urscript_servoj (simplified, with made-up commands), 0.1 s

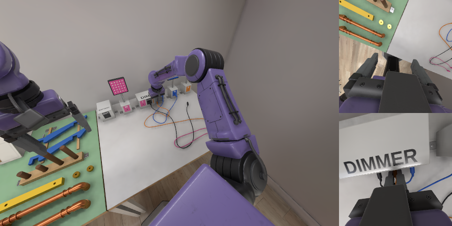R joints 132 22 2 75 -10 -49 25, 628 -403 869, 24 -7 -97, -25 -97 1, 11. L joints 154 16 56 92 2 -103 86, 420 41 1118, 0 0 -100, 0 -100 0, 94. Torso joints 663. Base. Head -42 46. Camera 107 -54 1381, 52 -47 -71, -67 -74 0
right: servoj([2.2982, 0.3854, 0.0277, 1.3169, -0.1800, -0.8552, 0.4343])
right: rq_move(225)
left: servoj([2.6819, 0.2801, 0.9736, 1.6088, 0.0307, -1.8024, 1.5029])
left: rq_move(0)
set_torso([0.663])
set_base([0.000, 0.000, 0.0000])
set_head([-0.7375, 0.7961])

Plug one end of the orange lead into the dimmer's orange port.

right: servoj([2.2685, 0.3854, 0.0407, 1.2665, -0.1732, -0.8608, 0.4272])
right: rq_move(255)
left: servoj([2.6767, 0.2770, 0.9724, 1.6025, 0.0304, -1.8036, 1.5007])
